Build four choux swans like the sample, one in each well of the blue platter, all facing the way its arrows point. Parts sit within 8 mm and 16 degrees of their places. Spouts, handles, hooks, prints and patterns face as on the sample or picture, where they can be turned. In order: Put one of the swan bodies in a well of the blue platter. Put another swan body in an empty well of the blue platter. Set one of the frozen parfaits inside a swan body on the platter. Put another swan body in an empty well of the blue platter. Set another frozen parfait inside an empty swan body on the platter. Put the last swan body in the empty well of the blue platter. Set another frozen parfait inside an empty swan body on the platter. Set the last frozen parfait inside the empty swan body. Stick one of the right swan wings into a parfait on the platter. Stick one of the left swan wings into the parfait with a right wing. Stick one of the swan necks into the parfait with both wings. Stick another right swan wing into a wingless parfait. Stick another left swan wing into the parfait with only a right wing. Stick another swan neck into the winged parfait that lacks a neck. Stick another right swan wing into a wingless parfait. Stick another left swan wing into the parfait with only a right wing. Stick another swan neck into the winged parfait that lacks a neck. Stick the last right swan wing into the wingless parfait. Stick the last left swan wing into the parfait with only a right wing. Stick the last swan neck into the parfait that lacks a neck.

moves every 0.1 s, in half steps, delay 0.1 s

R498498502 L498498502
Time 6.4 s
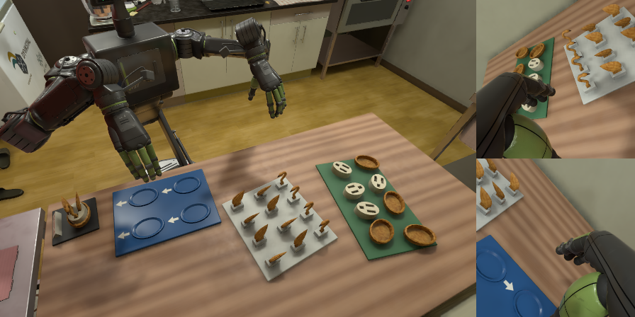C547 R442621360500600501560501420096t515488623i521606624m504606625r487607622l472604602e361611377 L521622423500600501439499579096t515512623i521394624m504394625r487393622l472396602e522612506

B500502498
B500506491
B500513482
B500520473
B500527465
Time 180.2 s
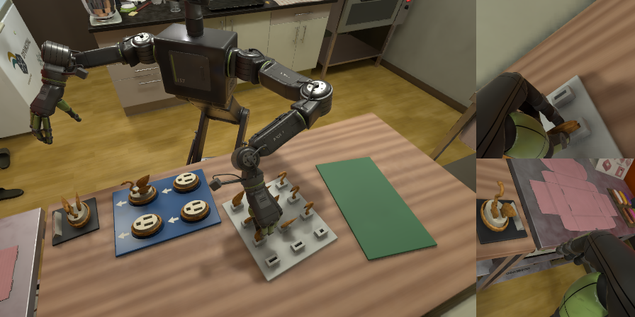C547 R361634405500600500461500408096t515488623i521606624m504606625r487607622l472604602e332619485 L519668335507599489451513586000t515464624i516444626m506456566r490460559l479460554e560606412

L493464503r499499500e496482499
L477460506500502500500t501495498m500500501l500500501
L450456509500504498500i500505498r500499501
L424458514500504498500
L408464516498504500500t501496499m500500501
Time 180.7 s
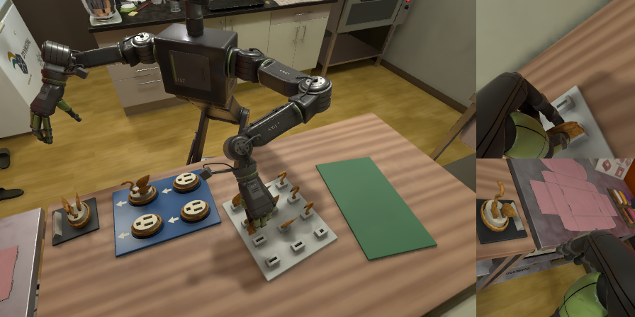C547 R361634405500600500461500408096t515488623i521606624m504606625r487607622l472604602e332619485 L511658336507599489453513587000t515465624i516444626m506456567r490458559l478460554e558602411

L399472516498504500500e437478466
L397478518500506500500e431478467
L397480518500506500500e425486468
L397484518500506500500e424490472
L397488518500506500500e419490475
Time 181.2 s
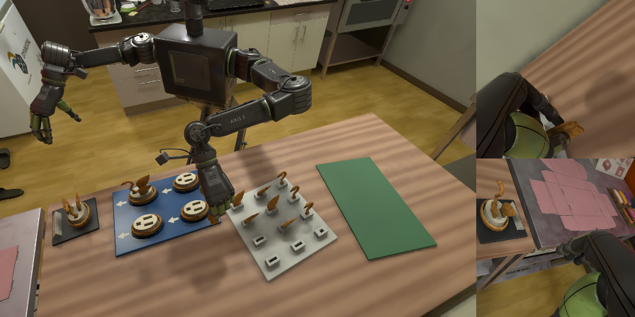C547 R361634405500600500461500408096t515488623i521606624m504606625r487607622l472604602e332619485 L484652341507599487457514589000t515465624i516444625m506456567r490458560l479460554e541597403

L399490518498506500500e417492479
L397492518498506500500
L397494518500506500500
L399500518500506500500
L401502516498504500500e407504497
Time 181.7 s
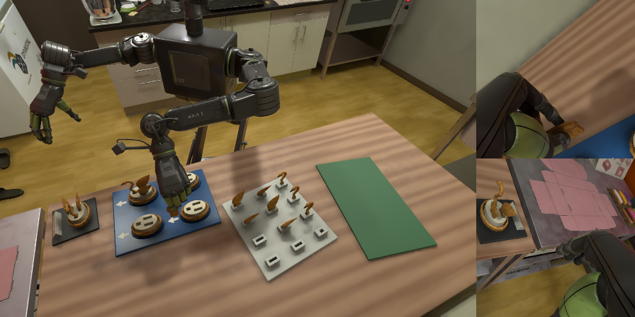C547 R361634405500600500461500408096t515488623i521606624m504606625r487607622l472604602e332619485 L455650345507599487462515591000t515465624i516444625m506456567r490458560l479460554e518596398

L410508516498504500500e412506502
L424516514498504500500e426514505
L450522509500504502500e449520503
L477524504500504502500e473514501
L495520503e488510500
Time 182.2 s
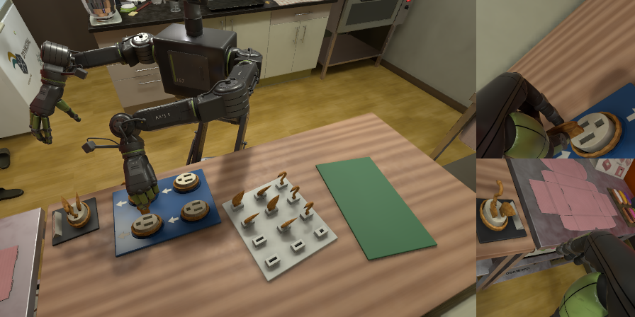C547 R361634405500600500461500408096t515488623i521606624m504606625r487607622l472604602e332619485 L435655348507599486466516593000t515465624i516444625m506456567r490458560l479460554e497599399

Le494506499
hold
hold
hold
L504498501
hold
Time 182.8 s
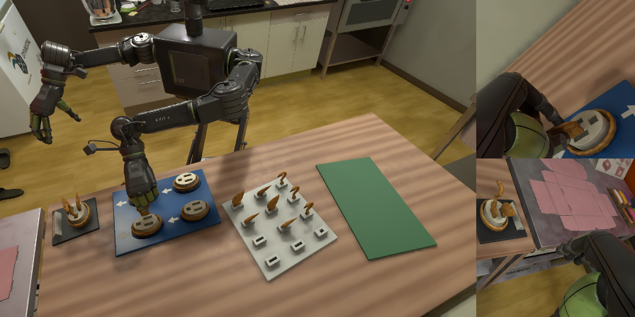C547 R361634405500600500461500408096t515488623i521606624m504606625r487607622l472604602e332619485 L434657349507599485466516593000t515465624i516444625m506456567r490458560l479460554e497600399

L504502499504496503500
L507506497508492503500
L507508495508492503500
L504508499506496503500
L502510500
